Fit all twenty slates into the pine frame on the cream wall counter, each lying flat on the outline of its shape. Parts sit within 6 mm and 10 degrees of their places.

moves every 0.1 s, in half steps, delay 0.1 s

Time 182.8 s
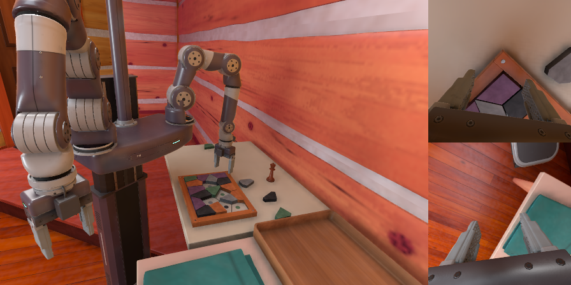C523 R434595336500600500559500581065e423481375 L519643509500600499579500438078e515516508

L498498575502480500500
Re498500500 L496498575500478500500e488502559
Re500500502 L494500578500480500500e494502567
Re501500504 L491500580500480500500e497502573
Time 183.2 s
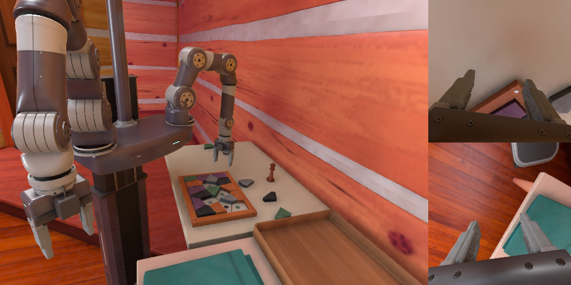C523 R434595336500600500559500581065e423482375 L518643528500600500588500453078e511517525

Re501500504 L487500583500480500500e494500578
Re501500504 L486500584500480498500e492500578
L488500575501482498500
L488500559500486498500
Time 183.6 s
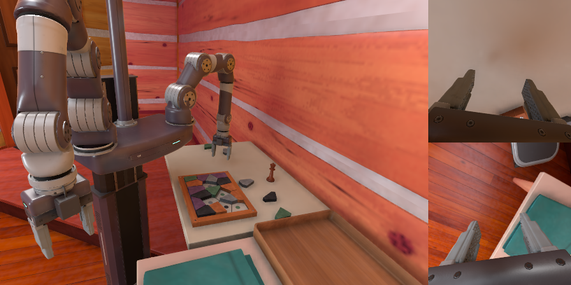C523 R435595336500600500559500581065e423482376 L516643544500600500594500465078e510517538

L491496547500488500500
L490496542502490500500
L483500549502488500500
L481500573500484500500
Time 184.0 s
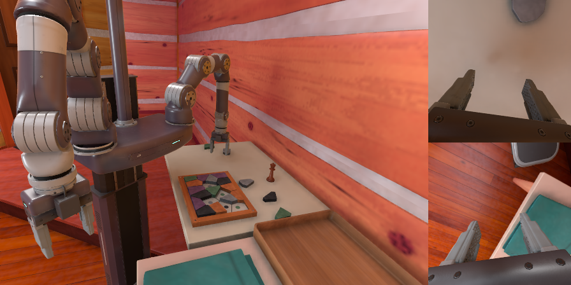C523 R434595336500600500559500581065e423482376 L513643556500600500597500474078e505518544

L474500589500482500500
L471498593502480500500
L468498594502480501500
L466498595500480502500
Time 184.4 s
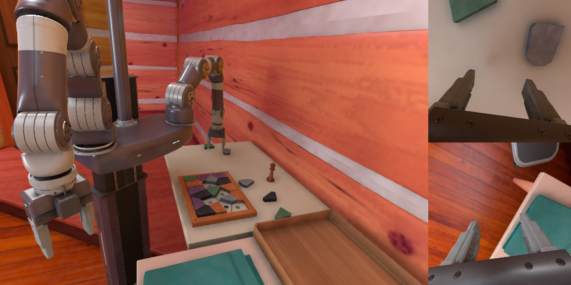C523 R434595337500600500559500581065e423482376 L507643577501600499599499490078e495522554

L467502591500482500500
L470510579502484500500
L474516564502486501500
L484516543502492501500
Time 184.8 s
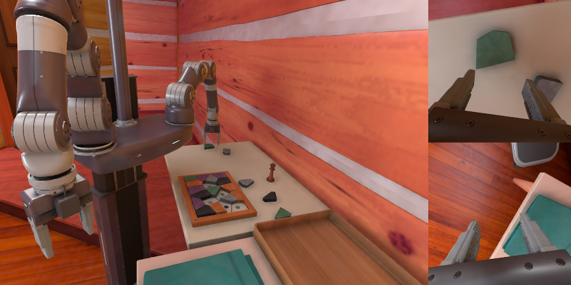C523 R434595337500600500559500581065e423482376 L501644594501600499600499502078e490528559

L491512523502496500500
hold
L500498500
hold
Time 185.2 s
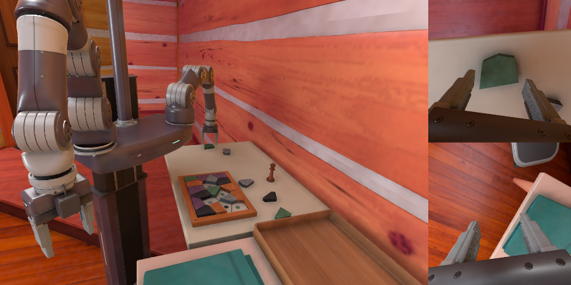C523 R434595337500600500559500581065e423482376 L499647601501600499600499506078e488534562

hold
hold
hold
L501498496
hold
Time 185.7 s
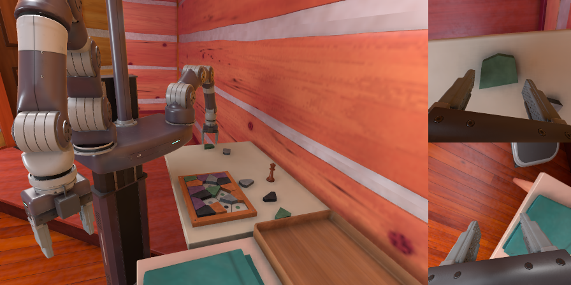C523 R434595337500600500559500581065e423482376 L499647601501600500600499506078e488533562

hold
Le506490509
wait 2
L501506498
L501516496
